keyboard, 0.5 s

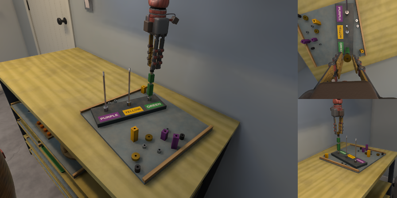R 38 277 706, 0 100 0, -51 0 86, 33. Base. Camera 496, 4 54 84, 100 -8 0

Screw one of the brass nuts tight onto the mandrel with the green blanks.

> q1 x11
